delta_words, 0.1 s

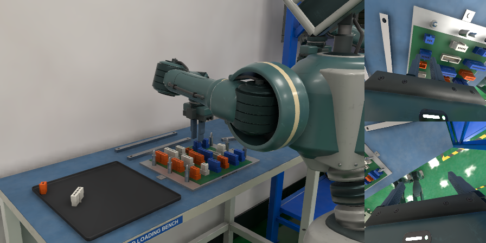R 476 212 1256, 0 100 0, 90 0 43, 110. L 60 420 1211, 0 100 0, 68 0 -73, 25. Base. Camera 483, 0 29 96, 100 -1 0

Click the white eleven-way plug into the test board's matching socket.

R right 0 L left 14 up 24 near 15 ccw 2 close 1
